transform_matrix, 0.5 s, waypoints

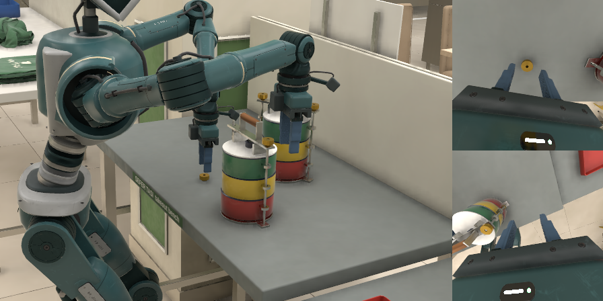R 452 -302 1072, -1 0 -100, 12 -99 0, 50. L 320 94 870, 0 0 -100, 10 -99 0, 50. Base. Camera 101 -1680 1584, 14 92 -35, 99 -14 3
right matrix: 0.993 0.118 -0.009 0.452 0.118 -0.993 -0.004 -0.302 -0.009 0.003 -1.000 1.072; gripper: 0.050
left matrix: 0.995 0.100 -0.003 0.320 0.100 -0.995 -0.003 0.094 -0.003 0.003 -1.000 0.870; gripper: 0.050
base: 0.000 0.000 0.000

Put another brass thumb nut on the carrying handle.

right matrix: 0.993 0.118 -0.008 0.452 0.118 -0.993 -0.006 -0.302 -0.008 0.005 -1.000 1.073
left matrix: 0.995 0.099 -0.003 0.318 0.099 -0.995 -0.004 0.095 -0.004 0.004 -1.000 0.835
